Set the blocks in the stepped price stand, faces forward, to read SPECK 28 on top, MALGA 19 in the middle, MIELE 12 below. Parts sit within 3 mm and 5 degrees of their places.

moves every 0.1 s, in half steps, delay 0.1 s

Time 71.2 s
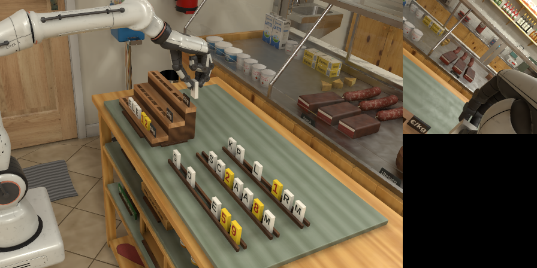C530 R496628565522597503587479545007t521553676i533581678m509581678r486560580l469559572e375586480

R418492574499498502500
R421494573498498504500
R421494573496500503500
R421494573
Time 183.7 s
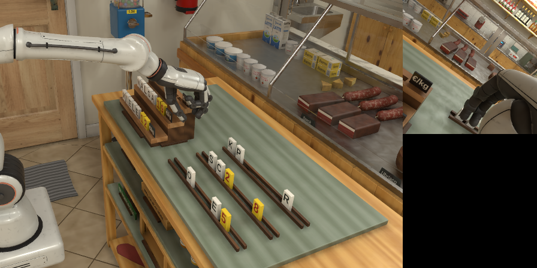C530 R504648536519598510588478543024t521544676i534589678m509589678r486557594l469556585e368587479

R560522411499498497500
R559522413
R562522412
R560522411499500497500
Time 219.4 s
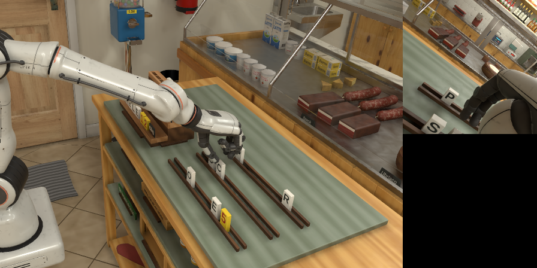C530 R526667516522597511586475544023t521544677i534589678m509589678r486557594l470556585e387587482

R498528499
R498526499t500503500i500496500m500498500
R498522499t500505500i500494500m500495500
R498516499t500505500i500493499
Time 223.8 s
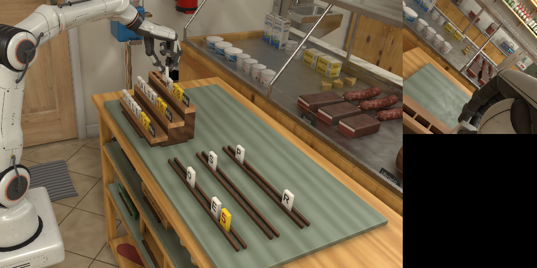C530 R477641614520598499588482545007t521551677i534579678m509580677r485561579l468560572e389590504

hold
hold
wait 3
R500498496
hold
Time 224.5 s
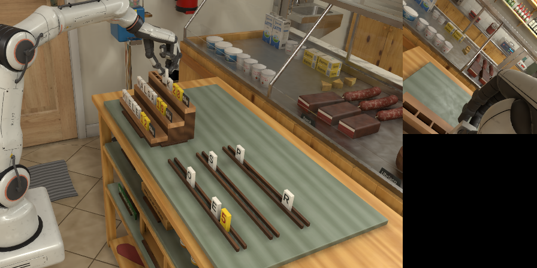C530 R477641614520598500588482544007t521551677i534579678m509580677r485561579l468560572e389590504

hold
hold
R502500496502504501500
R503504495504508500500
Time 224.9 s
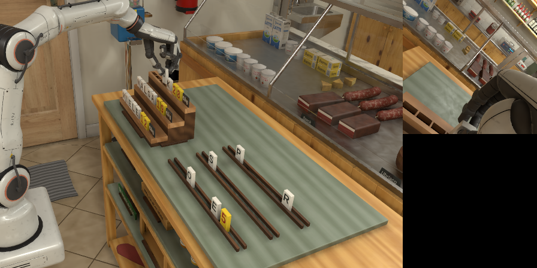C530 R477642614520598500588482543007t521551677i534579678m509580677r485561579l468560572e389590504

R503506495503506499500
R500504496t504519493i498490496m499494497
R498504499
R498506499
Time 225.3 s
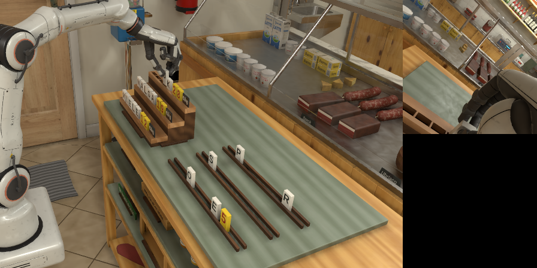C530 R477643613520598500589481541007t521551676i534579678m508580677r485561579l468560572e389590504

R498504499502500501500
R499502497505500503500
R502502490511500505500
R505506485516500508500
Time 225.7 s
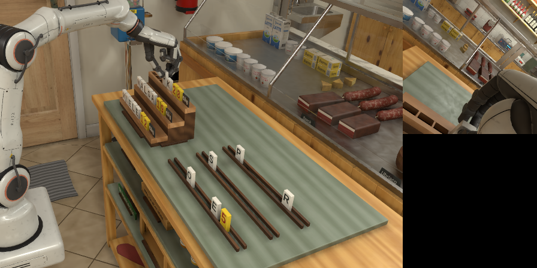C530 R477645613518598506590482540007t521551676i534579678m508580677r485561579l468560572e388589502

R504504486513500506500
hold
hold
R499504497
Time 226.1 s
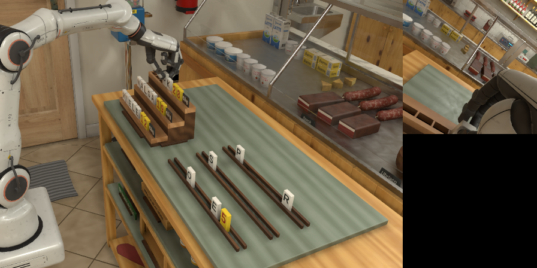C530 R478645613516598509590482539007t521551676i534579678m508580677r485561579l468560572e388589500

R497512496
R497512496
R499506497t502514496i498493498m500496499
R499502497t501505499i499498500m500498500
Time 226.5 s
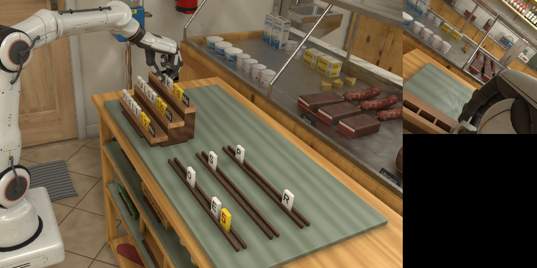C530 R477648613516598509590482539007t521551676i534579678m508580677r485561579l468560572e387589500

Rt500499500i500501500m500501500
Rt500499500
Rt500498499i500502499m500502499
Rt500498500i500502500m500502500
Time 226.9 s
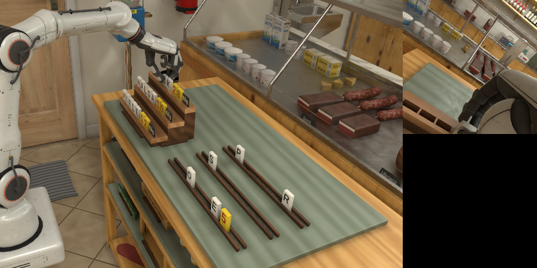C530 R477648613516598509590482539011t521549676i534581678m508582677r485561579l468560572e387589500

Rt500497500i500504500m500503500
Ri500504500r500499502l500499502
Ri500504500m500502500r500498506l501498505
Rr501495507l502496506
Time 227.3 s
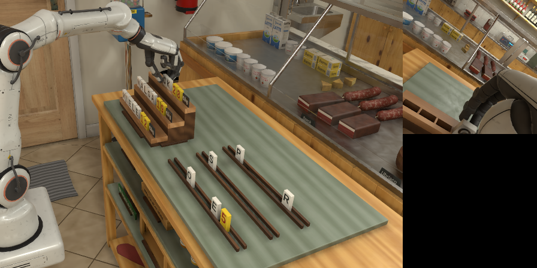C530 R477648613516598509590482539018t521546676i534585678m509585677r486560582l468558574e387589500

Rm500501501r500498508l501499505
R498496495l500500505
R498492495t501497500i500503500m500503500r500501505l500500504
R499474493r500500503
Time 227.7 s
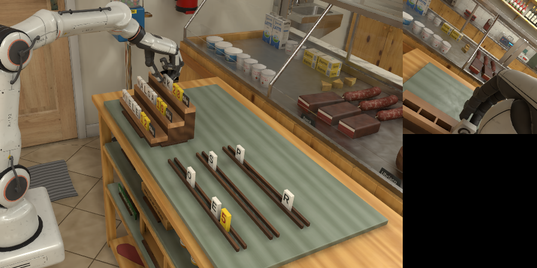C530 R477648612516598509590482539020t521546676i534587678m509587678r486558590l469557581e387589499

R504454486t500498500i500502500r500500503l501500502
R518446458501500498500l501500502
R533456425
R543472405l501499501
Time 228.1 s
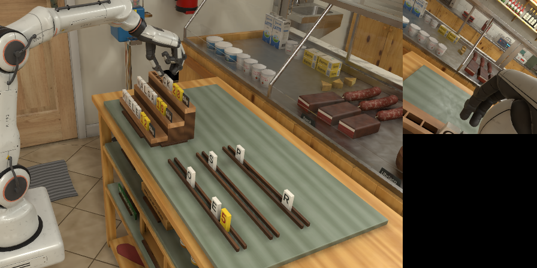C530 R482637601517598510590481539024t521544676i534589678m509589677r486558593l470556584e385587494

R546488398500498500500
R547496396
R548498394499500497500
R546500393499500497500
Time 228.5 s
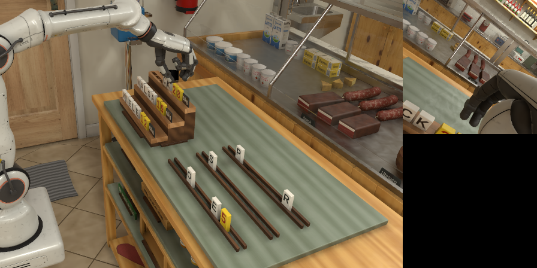C530 R491637581517598510589480540024t521544676i534589678m509589677r486558593l470555584e380586484

R543502394
R544504393499498497500
R541508395
R537514394
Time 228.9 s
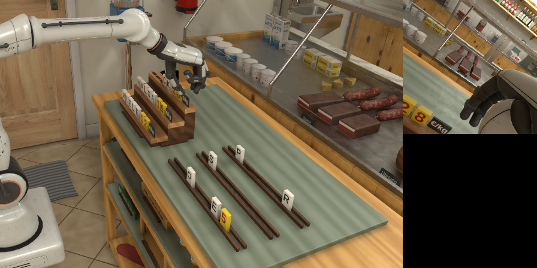C530 R501638558518598511588479542024t521544676i534589678m509589677r486558593l470555584e374586480

R533520394499500497500
R530524390
R526526393
R525532392498498499500
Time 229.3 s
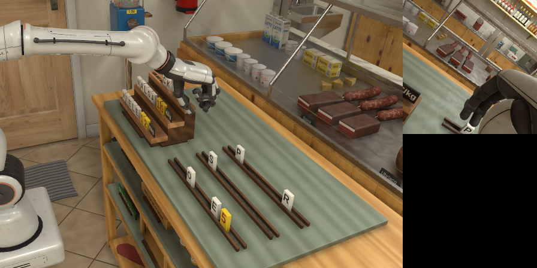C530 R508644532519597511588478542024t521544676i534589678m509589677r486558593l470555584e370587479

R524534394
R522536393
R521534395497500496500
R522536393
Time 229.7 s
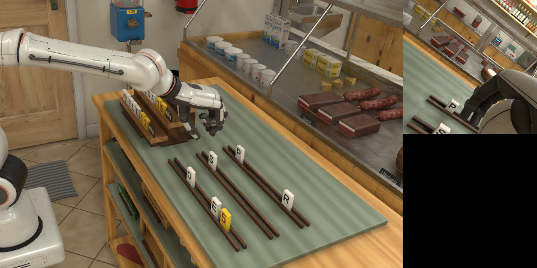C530 R512651512521597511587476543024t521544676i534589678m509589677r486558593l470555584e370586481

R521534395498498499500
R521536395
R522536393
R520538397
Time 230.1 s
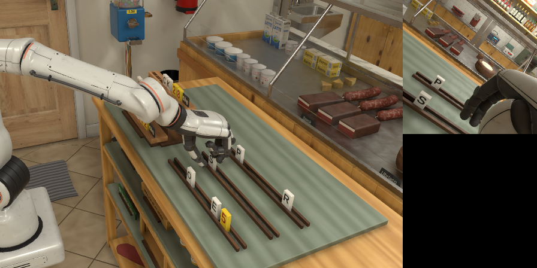C530 R518659486521597512586476544024t521544676i534589678m509589677r486558593l470555584e378586481

R519536403
R517532422
R511528443
R505516471
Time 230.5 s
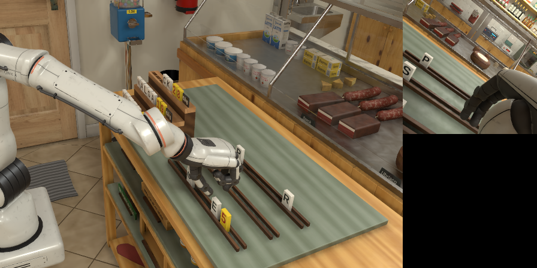C530 R521666472521597512586476544024t521544676i534589678m509589677r486558593l470555584e387587478

hold
hold
hold
hold
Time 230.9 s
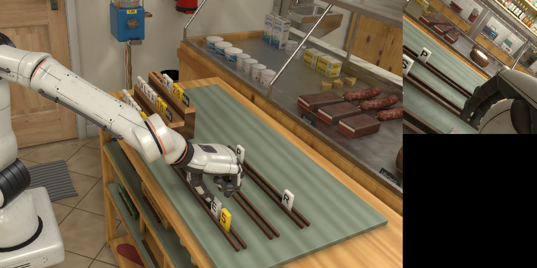C530 R521666470521597511586476544024t521544676i534589678m509589677r486558593l470555584e387587478

R499500502
R498500504
hold
hold
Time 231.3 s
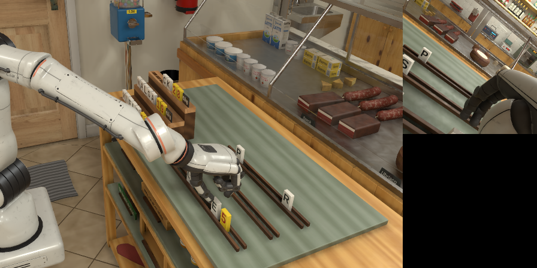C530 R521667471521597511587476544024t521544676i534589678m509589677r486558593l470555584e387587478

hold
R499510502
R500522500501500498500
R500528500
R500528500t500502500i500498500m500498500
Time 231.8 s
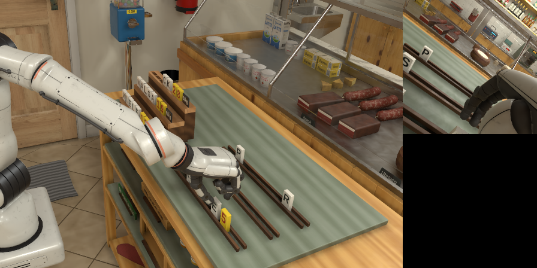C530 R521671471522597511586476544024t521544676i534589678m509589677r486558593l470555584e388587478

R499524502t500504500i500495500m500496500
R498516499t500504500
R498508499t500504500i500495500m500496500
Rt500504500i500495500m500496500
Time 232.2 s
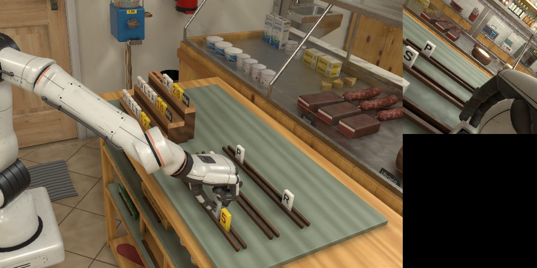C530 R521675471522597511586476544015t521548676i534584678m509585677r486558593l470555584e389587477

Rt500504500i500495500m500496500
Rt500504500i500495500m500496500
Rt500499500i499500500m500496500
Rt500504499i499498499m500499500
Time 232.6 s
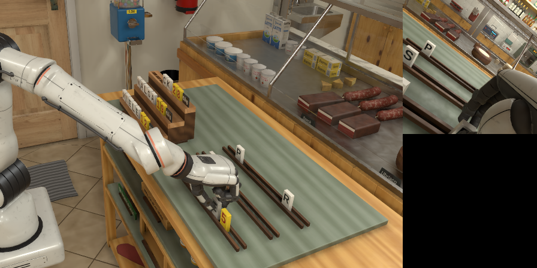C530 R521674471522597511586476544010t521548677i534581678m509580678r486558593l470555584e389587477

Rt501512496i499495498m500497498r500500497l500501497
R498496499t502519494i499491497m500495497r500500496l501500496
R497478501t502519494i498491497m500493496r500500496l501501496
R498454504r500500496l501501496
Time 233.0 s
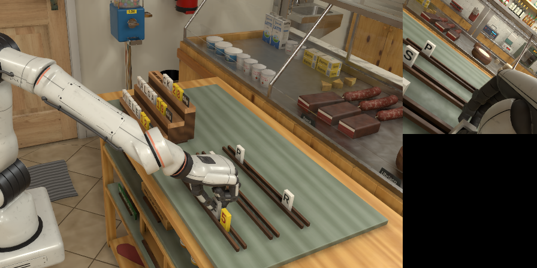C530 R521672471522597511586476544007t521551676i534580678m509580677r486557589l470556580e389587477

R492430521i498491497m499493497r500500496
R486418544r500501496l500501497
R476424568t502518494r500501496l500501497
R470438586
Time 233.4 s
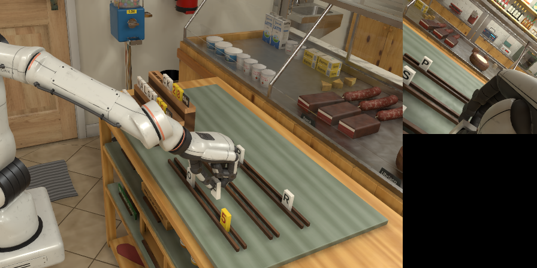C530 R518657480522597511586476544007t521551676i534579678m508580677r486558585l470558576e380586481

R468448596r499501496l500501497
R466456599500500500500
R465460601498500499500
R467460602r500502498l500501499
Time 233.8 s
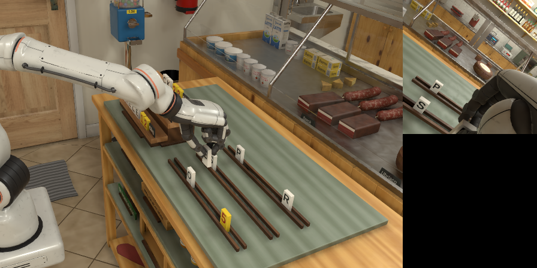C530 R511648501522597509587476544007t521551676i534579678m508580677r486559581l469559573e368587482

R468458600499500502500
R466460599499500502500
R465458603498500499500
R465460601
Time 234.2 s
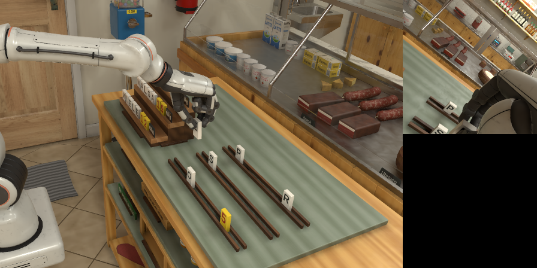C530 R504639523522597507587477544007t521551676i534579678m508580677r486560580l469560573e363587479

R468460600499500502500
R467460602499500502500
R467460602
R465460601500500500500
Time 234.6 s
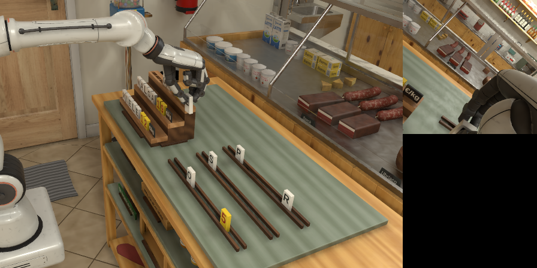C530 R496629548522598505587478544007t521551676i534579678m508580677r486560580l469560573e366587476

R465460601497500501500
R465460601
R468462600
R467462597499500502500
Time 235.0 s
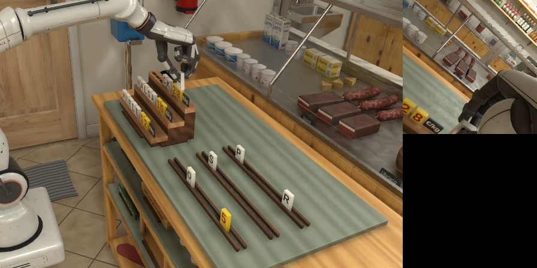C530 R489621571521598503588480544007t521551676i534579678m508580677r486560580l469560573e374586479

R467462597
R465460601498498499500
R466460599498498499500
R466460599499500502500
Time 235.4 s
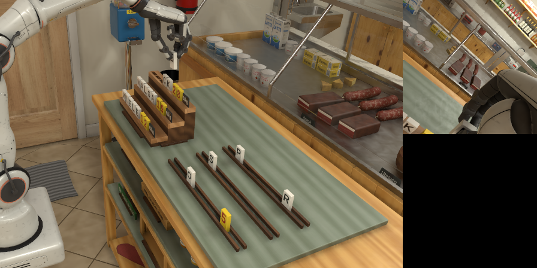C530 R482612593521598501588481544007t521551676i534579678m508580677r486560580l469560573e384587491

R469464598499500502500
R469472598
R469504594498500499500
R471540584
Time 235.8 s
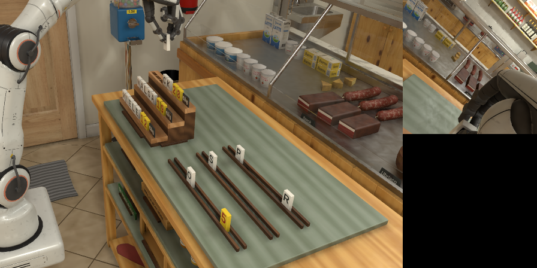C530 R476608612521598499588482544007t521551676i534579678m508580677r486560580l469560573e391592509

R478576560
R489596532502498501500
R495606515
R497602505
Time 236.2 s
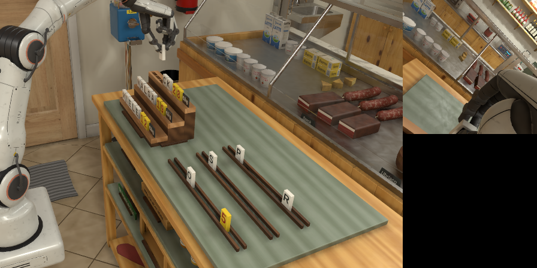C530 R473631622520598498588482544007t521551676i534579678m508580677r486560580l469560573e391593512

R498582499
R499556497
R500528496
hold
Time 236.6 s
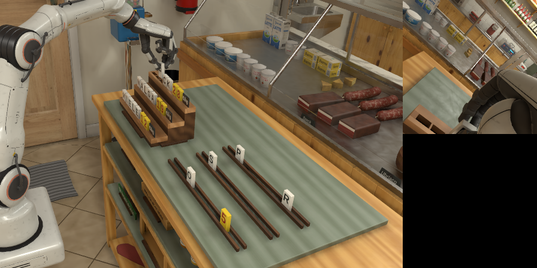C530 R473641623520598499588482544007t521551676i534579678m508580677r486560580l469560573e390592510

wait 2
R499498497
hold
R500498496
R499498493
hold
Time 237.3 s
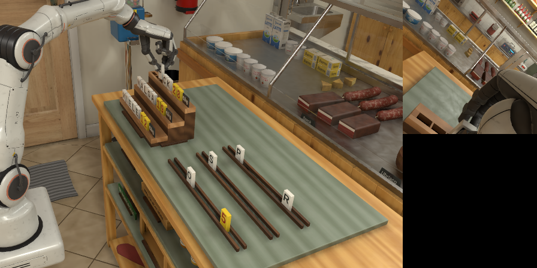C530 R473641622520598499588482544007t521551676i534579678m508580677r486560580l469560573e390592510

hold
R501498498
hold
R499500497
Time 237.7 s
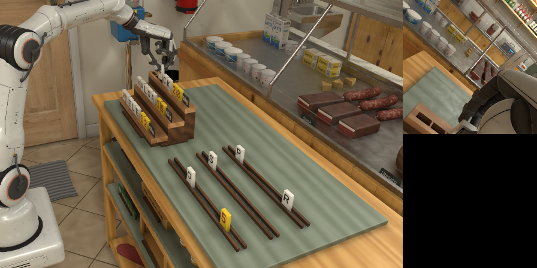C530 R473641622520598499588482544007t521551676i534579678m508580677r486560580l469560573e390592510

R500502496503502499500
R501504494505502498500
R500506496
R499506497
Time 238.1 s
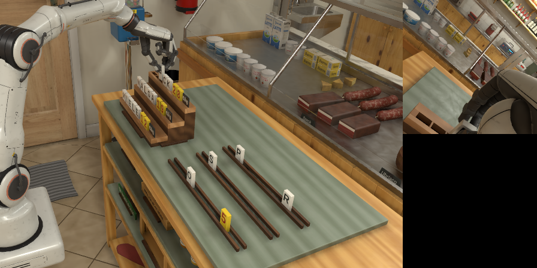C530 R473643622521598501588480543007t521551676i534579678m508580677r486560580l469560573e389591508

R499506497
R499504497
R498502499502500501500
R499502497507500503500
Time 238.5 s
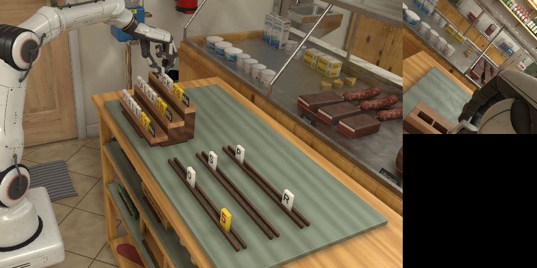C530 R473644622521598501588480543007t521551676i534579678m508580677r486560580l469560573e389591508

R503504488516500508500
R505504485516500508500
hold
hold
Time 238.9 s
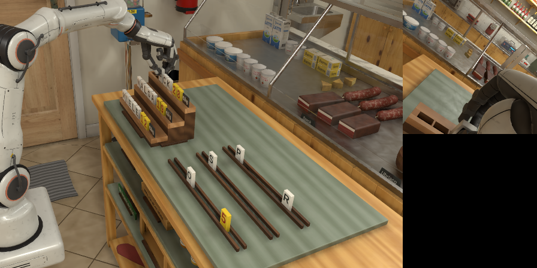C530 R473645621517598510589480541007t521551676i534579678m508580677r486560580l469560573e388590504

hold
hold
R500506496
R500512496502502501500
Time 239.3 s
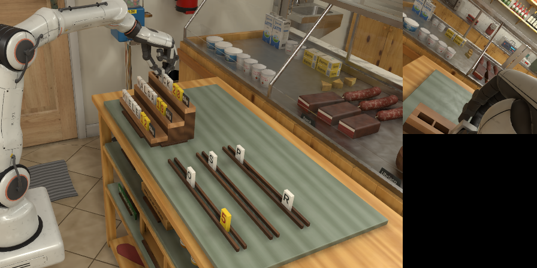C530 R473646621517598510589480541007t521551676i534579678m508580677r486560580l469560573e388590504

R500512496
R499506497t502514496i499493498m500495498
Rt501505499i500498499m500498499
R497500496t500499500i500501500m500501500
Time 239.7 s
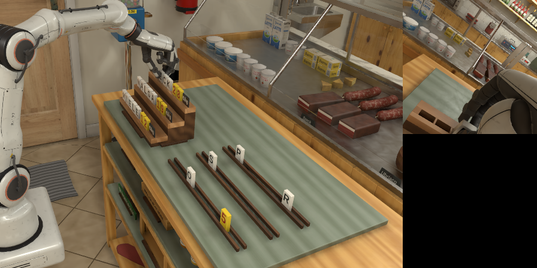C530 R473648621517598511589480540008t521551677i534579678m509580677r486560580l469560573e388590504

Rt500499500i500502500
Rt500499500i500502500m500502500
Rt500498500i500502500m500502500
Rt500497500i500503500m500504500
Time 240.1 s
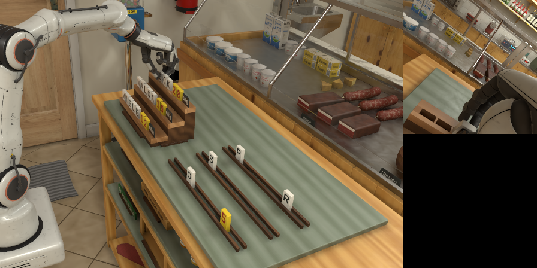C530 R473648621517598511589481540012t521549677i534582678m509583677r486560580l469560573e388590504

Ri500504500m500503500r500499502l500499502
Ri500504500r500498506l500500504
Rt501500500m500501500r500499505l500498505
Rr500498509l501497508
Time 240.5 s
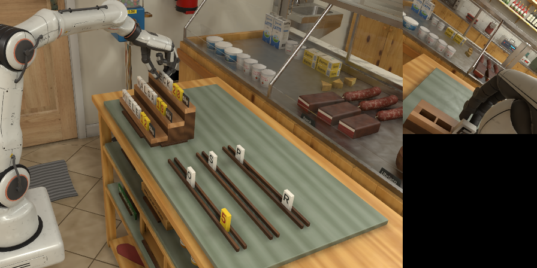C530 R473648621517598511589481540018t521546677i534586678m509586677r486559585l469559576e388590504

Rl501497505
R497494496t500497500i500502500m500503500r500499506l501498504
R497474496l501500502
R501450494i500502500r500500502l501500502
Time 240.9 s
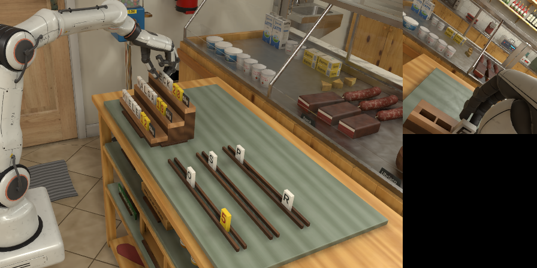C530 R473646621517598511589480540023t521544677i534588678m509588677r486557592l469556583e388590504

R516432476501500498500l501500502
R533428458501498498500
R552448436
R565480423
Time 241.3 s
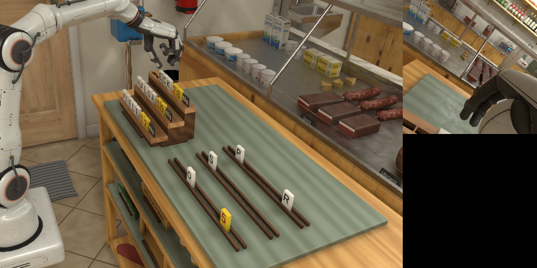C530 R479633613517598511589480541024t521544677i534589678m509589678r486557594l470555585e388589500

R572504413499500497500
R570512414
R570516414499498497500
R571518416
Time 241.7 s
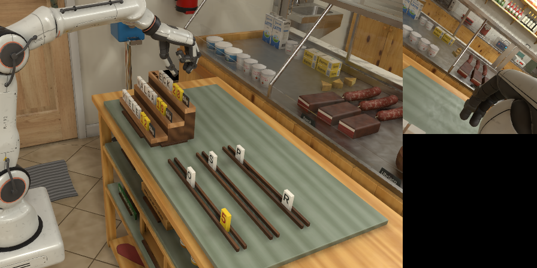C530 R497636592518598511588479543024t521544677i534589678m509589678r486557594l470555585e387587493

R572518413501500498500
R569516415502500496500
R570516414500500496500
R570518414
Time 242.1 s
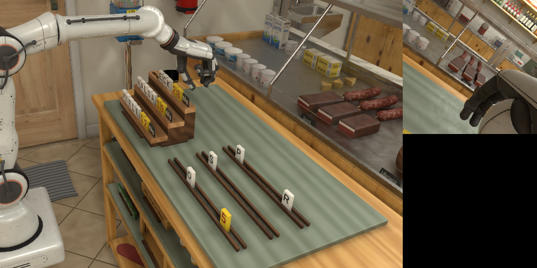C530 R511639576519597511587477543024t521544677i534589678m509589678r486557594l470556585e388587489

R569518415499500497500
R572520414
R572520414499500497500
R569520415
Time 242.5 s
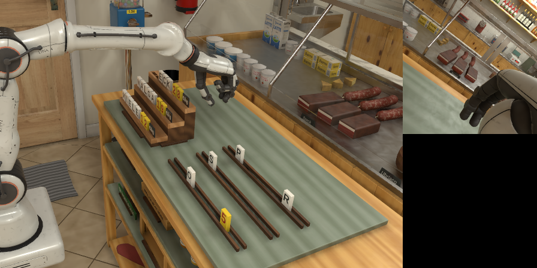C530 R526644558520597511587477544024t521544677i534589678m509589678r486557594l470556585e393588489

R565528418499500497500
R563540424
R552564436
R537578454
